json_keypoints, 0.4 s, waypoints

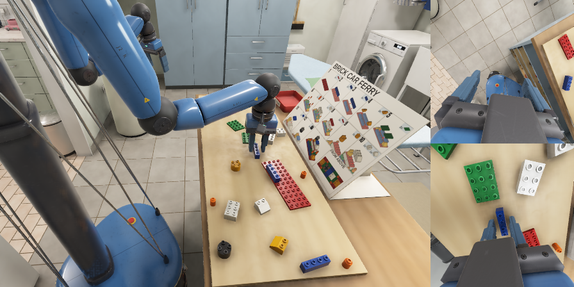R 506 -288 38, 0 0 -100, 81 -59 0, 31. L 413 304 160, 21 5 -98, 34 -94 2, 94. Base. Camera 27 -714 531, 46 65 -61, 82 -57 2
{"right": {"points": [506.1, -287.9, 158.4, 485.4, -272.8, 38.4, 527.0, -302.9, 38.4]}, "left": {"points": [387.9, 297.7, 276.8, 432.2, 250.8, 160.6, 392.9, 357.7, 158.4]}, "base": [0.0, 0.0, 0.000]}

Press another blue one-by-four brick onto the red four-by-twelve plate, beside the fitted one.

{"right": {"points": [506.1, -287.9, 150.1, 485.6, -272.8, 30.1, 527.2, -302.9, 30.2]}, "left": {"points": [387.9, 297.5, 276.8, 432.2, 250.6, 160.6, 392.9, 357.6, 158.4]}, "base": [0.1, 0.0, 0.000]}
